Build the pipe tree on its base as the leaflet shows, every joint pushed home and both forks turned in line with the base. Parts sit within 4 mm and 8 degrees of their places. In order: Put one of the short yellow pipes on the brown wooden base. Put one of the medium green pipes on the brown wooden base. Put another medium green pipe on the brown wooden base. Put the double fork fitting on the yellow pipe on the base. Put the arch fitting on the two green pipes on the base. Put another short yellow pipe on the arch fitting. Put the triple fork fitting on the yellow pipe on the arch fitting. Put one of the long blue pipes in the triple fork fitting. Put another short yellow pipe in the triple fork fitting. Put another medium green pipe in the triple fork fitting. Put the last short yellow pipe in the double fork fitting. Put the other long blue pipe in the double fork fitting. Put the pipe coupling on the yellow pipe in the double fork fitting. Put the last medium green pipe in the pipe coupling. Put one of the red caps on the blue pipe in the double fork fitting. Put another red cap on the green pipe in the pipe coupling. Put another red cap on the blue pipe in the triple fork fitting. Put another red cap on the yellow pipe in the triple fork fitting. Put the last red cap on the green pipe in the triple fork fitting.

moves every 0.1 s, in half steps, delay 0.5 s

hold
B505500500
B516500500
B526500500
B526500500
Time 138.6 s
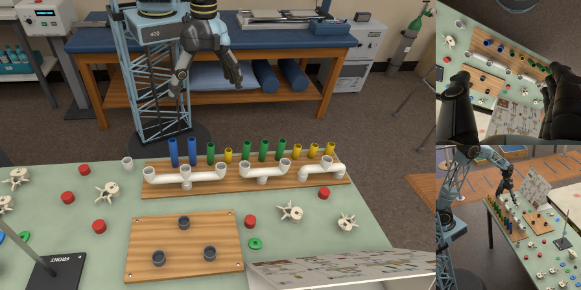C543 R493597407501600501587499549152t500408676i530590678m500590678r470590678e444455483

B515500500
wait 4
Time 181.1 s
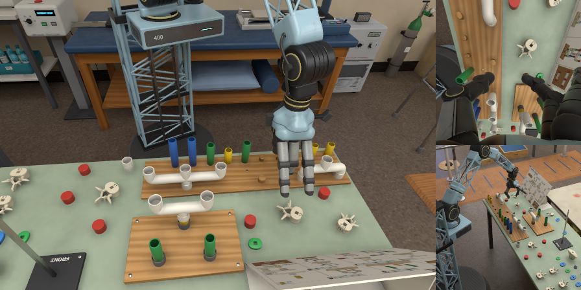C543 R549636378500600499511499401056t500459675i530624657m500538678r470625657e506491454

R582524535
R568526531
R546526519
R526524511
R509514503
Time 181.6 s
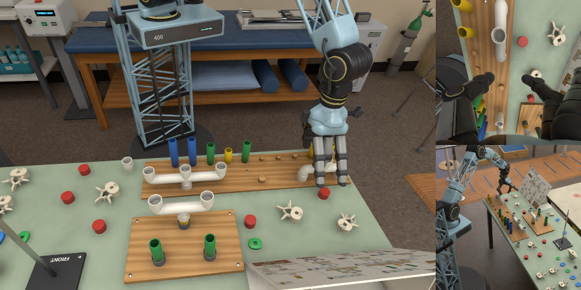C543 R575642389500600500511500401056t500459675i530624657m500538678r470625657e520499460

hold
hold
hold
R498510501t500501500m500499500
R498522501t500504500m500495500
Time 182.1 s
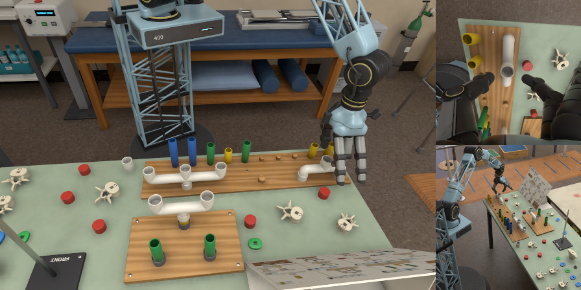C543 R591648396500600500511500401056t500459675i530624657m500538678r470625657e529507463

R498530501
R500530500t500504500m500495500
R500526500t500504500m500495500
R500520500t500504500m500495500
Rt500504500m500495500
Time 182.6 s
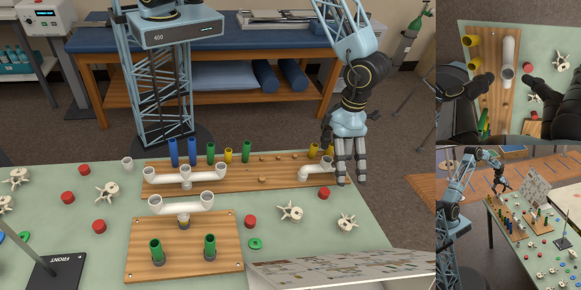C543 R591650396500600500511500401056t500459675i530624657m500538678r470625657e529508463

Rt500504500m500495500
Rt500504500m500496500
Rt500504500m500496500
Rt500504500m500496500
Rt500504500m500495500
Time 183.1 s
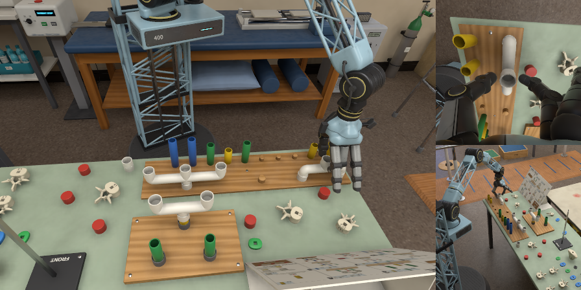C543 R591657396500600500511500401043t500464675i530624657m500531678r470625657e531513461

Rt500499501m500499500
Rt500504499i500498502m500491497r500497503
R498498501t500510497i500493506m500483494r500493506
R498480501t500515495m500477491
R497456499i500492506m500479492r500492506
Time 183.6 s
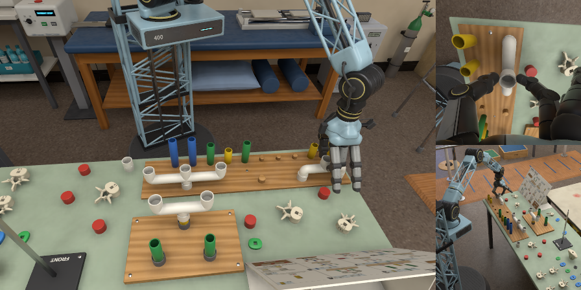C543 R591657396500600500511500401032t500470675i530624657m500525678r470625657e531513461

R492430494t500516495i500492506m500478492r500492506
R477420488i500492506r500492506
R454424475i500492505r500492505
R433436460i500492505r500492505e459454496
R422450451i500492505r500492505
R417460451i500492505m500477491r500492505
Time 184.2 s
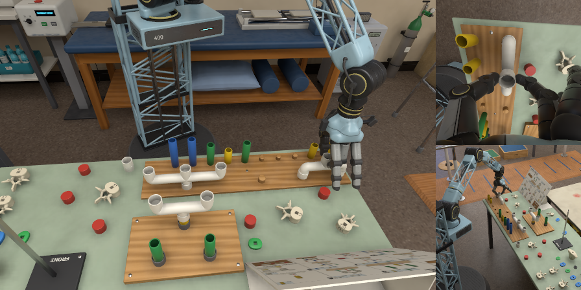C543 R591653396500600500511500401028t500471675i530618663m500523677r470618663e530509462

R413464452i500492504r500492505
R413466450
R412470448501500502500
R412472448i500496502r500499500
R412472448
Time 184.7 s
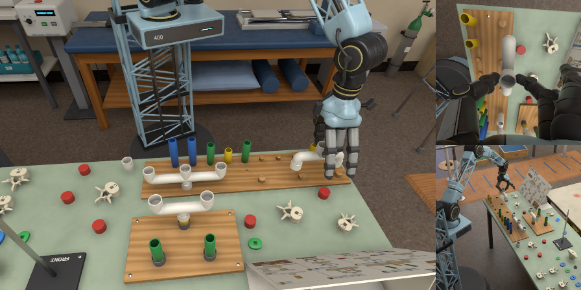C543 R577635388501600500511500401028t500472675i530606671m500523678r470606671e519496462

R412470448
R412470448i500499500r500498500
R411472451499502503500
R411472451r500497501
R412472448
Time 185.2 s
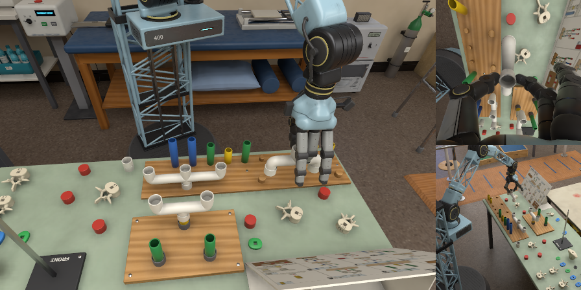C543 R554626374500600500511500401028t500472675i530597675m500523678r470598676e506489456

R412470446
R412472448
R413472450
R413474450
R410482449
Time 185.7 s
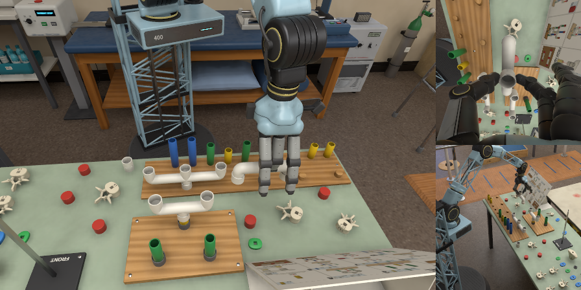C543 R530618360499600499510499401028t500472675i530594676m500523678r470595676e493486451

R412492446
R414510447
R420530454
R439552467
R462562479
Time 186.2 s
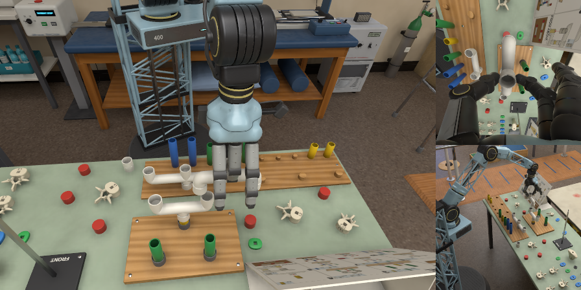C543 R506611345500600499510499401028t500472675i530594676m500523678r470595676e481485444

R484556488
R495540497
R501520502
hold
R500498500
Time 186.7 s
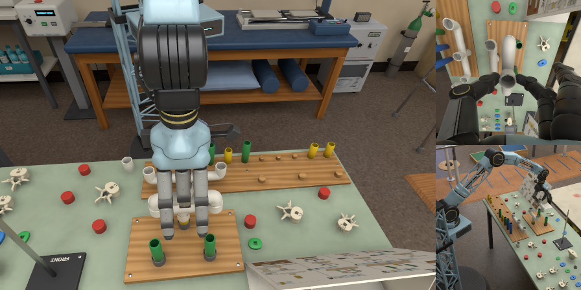C543 R484616333500600500510500401028t500472675i530595676m500523678r470595676e471493435

hold
hold
hold
R501502489
R502504479
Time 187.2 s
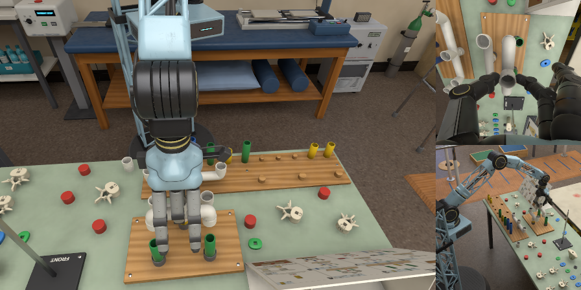C543 R482626331500600499510499401028t500472675i530595676m500523678r470595676e471498431

R503506470
R503506470497500499500
R501514477
R500522485
R500524494
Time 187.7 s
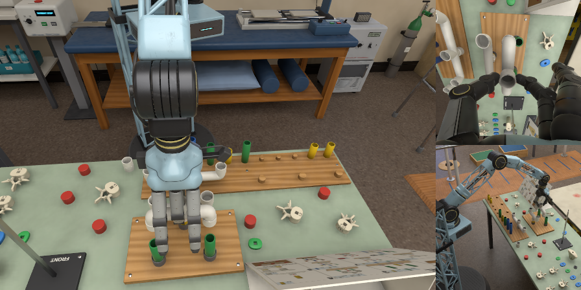C543 R482626330499600499510499401028t500472675i530595676m500523678r470595676e471498431

R501518497
R500516500
R501518502
R500518500
R500516500
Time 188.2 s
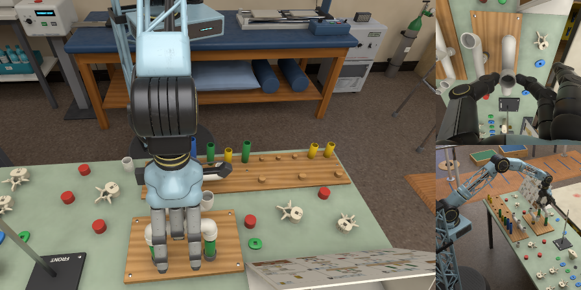C543 R483629324500600499510499401028t500472675i530594676m500523678r470595676e470505426

R500516500
R500514500
hold
R501504502
hold
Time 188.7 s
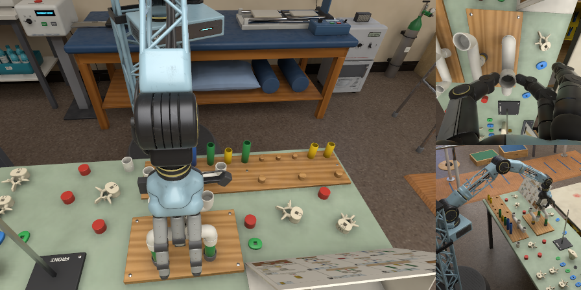C543 R483635323500600498510498401028t500472675i530594676m500523678r470595676e471508425

hold
R500502500t500507498m500488496
R500500500t500500501m500499500
Rt500499500m500501500
hold
Rt500499500m500500499
R501496502t500499500m500501500
R501480502t500495500i500502499m500505500r500502499
R501460504500498500500t500490500i500515492m500511500r500515492
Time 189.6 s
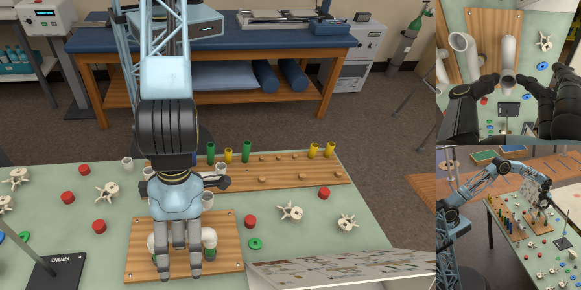C543 R483637323500600498510498401030t500471676i530595676m500524678r470595676e471509424

R508446525500496500500t500491500i500520489r500517491
R518446551500494500500t500495500i500520488m500506500r500517490
R527466578501490502500t500499500i500516488r500515490
R532490595503486501500t500501500i500511491r500513490
R535510602502482499500r500510492
R535516602502480499500i500504497
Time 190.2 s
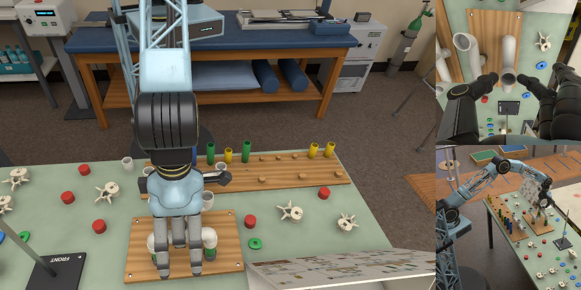C543 R483633324500600498511498401040t500466676i530598675m500530678r470598675e471507426

R535520602503480501500
R536524600503480501500
R534524600503480501500
R532524601502480499500
R535524602504480499500
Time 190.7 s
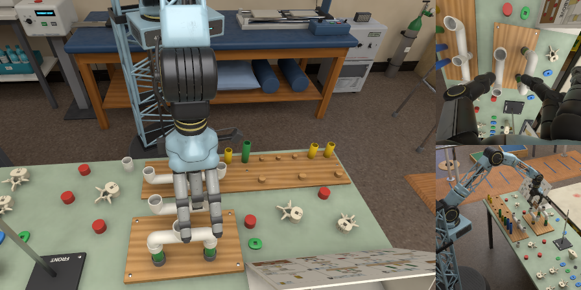C543 R490626345500600498522498402051t500462676i530622659m500536678r470622659e473489439

R536526600503480501500
R535528598503480501500
R533534599502482499500
R531542593502484499500
R530550587502486499500
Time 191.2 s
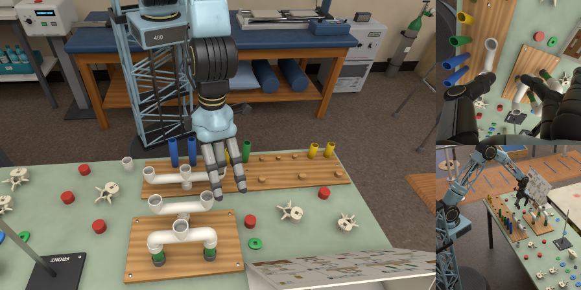C543 R499633373500600498540498408050t500462676i530624657m500536678r470624657e476478450

R525558572502492499500
R517562553502496499500
R512556530
R504542511
R499522503
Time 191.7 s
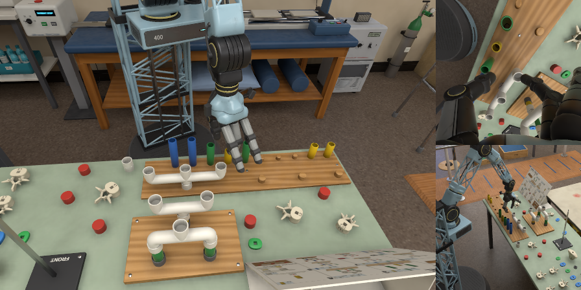C543 R508642399500600499556499417050t500462676i530624657m500536678r470624657e482474457

R500506500
hold
hold
R499510496t500501500m500499500
R498520494t500505500m500495500
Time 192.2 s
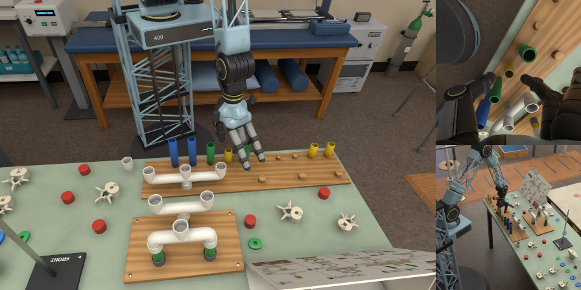C543 R512656412500600500559500419050t500462676i530624657m500536678r470624657e489481453

R501526496
R501528497t500505500m500495500
R500526500t500505500m500495500
R499518498t500505500m500495500
R500508500t500505500m500495500
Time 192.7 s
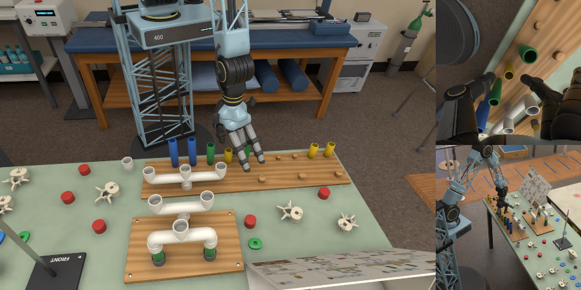C543 R512658412500600500559500419050t500462676i530624657m500536678r470624657e489482452

Rt500505500m500495500
Rt500504500m500496500
Rt500504500m500496500
Rt500504500m500496500
Rt500504500m500496500
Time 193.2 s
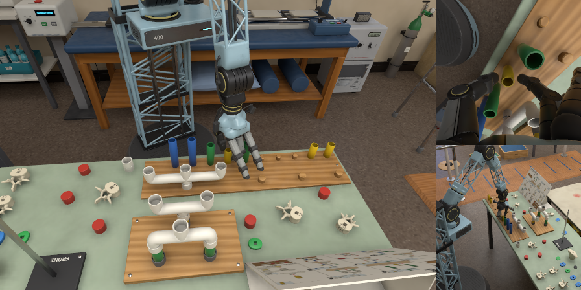C543 R512665411500600500559500419036t500469676i530624657m500528678r470624657e491487448

Rt500501500m500498500
Rt500504498i500497503m500492497r500497503
R498496501t500508497i500493506m500486495r500493506
R498478501t500510497i500493506m500484494
R499454498t500510497i500492506r500492506
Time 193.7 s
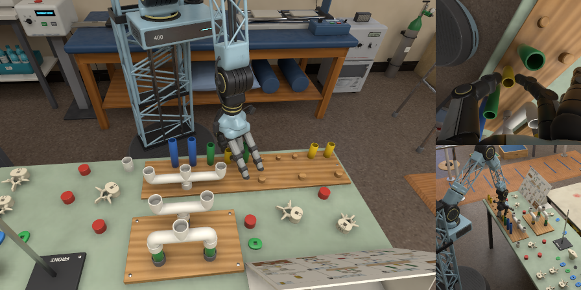C543 R512665411500600500559500419024t500475676i530624657m500522678r470624657e491487448

R498426492i500492506r500492506
R492412482i500492506r500492506
R485412459i500492505r500492505
R478422436500500500500i500492505r500492505
R472436417i500493504r500493504e468484504
R469446407i500492504r500493504e472496490
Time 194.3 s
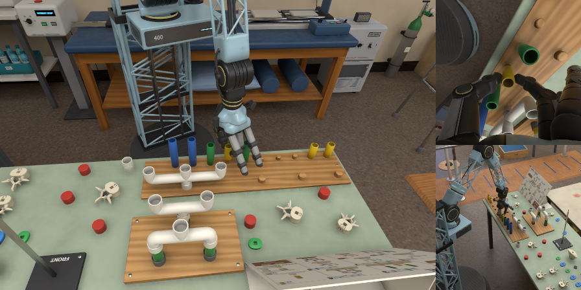C543 R512658411500600500559500419021t500476675i530616664m500521678r470616664e490484450

R468456405
R465462402i500494503r500495503
R465466402498500501500i500494503r500496502
R466468400
R466468400
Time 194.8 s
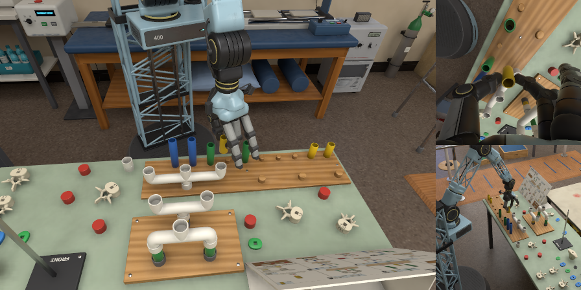C543 R507637395501600500559499420021t500476675i530605672m500521678r470604672e480473457

R466468400
R464468400497500499500r500499500
R467470401
R464472400
R466474400r500498501
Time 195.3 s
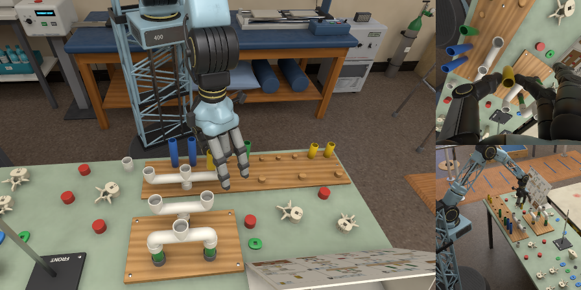C543 R498627368501600500559499420021t500476675i530596676m500521678r470598675e472477450

R469478407
R472486419
R480500443
R487512466
R495510485
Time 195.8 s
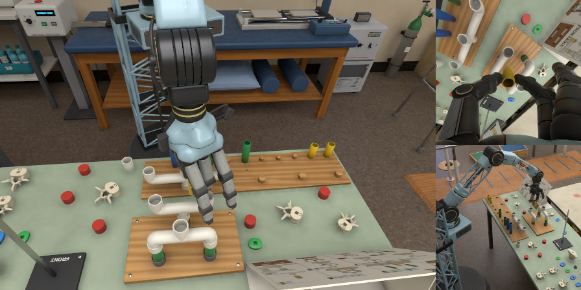C543 R488618340501600499560499420021t500476675i530595676m500521678r470596676e466486439

hold
hold
hold
R501512497498500501500
R501522497
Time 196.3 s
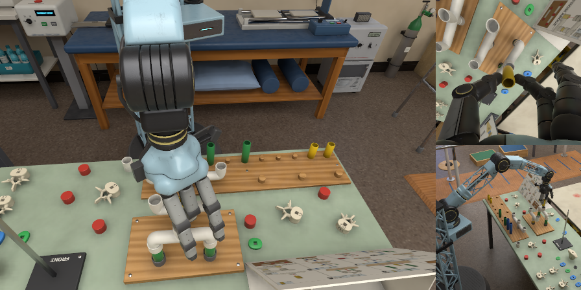C543 R483618324502600499559498420021t500476675i530595676m500521678r470595677e463499429

R501524497
R500520500
R500518500
R500518500
R500518500
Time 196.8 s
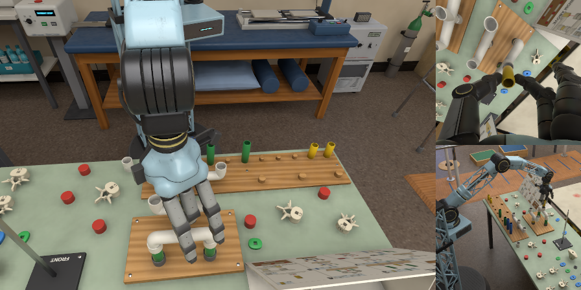C543 R483619324501600498559498420021t500476675i530595676m500521678r470595677e463499428

R500518500
R500518500
R500516500
R500510500
hold
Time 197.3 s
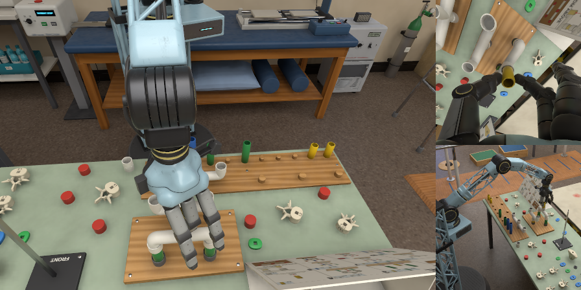C543 R483625323501600498559498420021t500476675i530595676m500521678r470595677e464502426

hold
R501504502t500505499m500492498
R501502502t500499500m500499500
R500502500m500501500
R500502500t500499500
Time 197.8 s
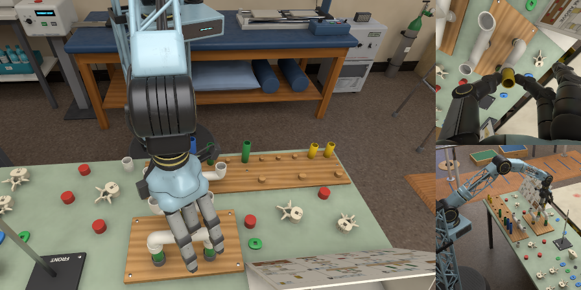C543 R483628323501600498559497420021t500476675i530595676m500520677r470595677e464504425

Rt500499500m500501500
R500496500m500501500
R500480500t500495500i500502499m500505500r500502499
R501462502t500490500i500515492m500510500r500516491
R499438509t500488500i500520488m500512500r500519489
R498426520t500488500i500520487m500512500r500519488
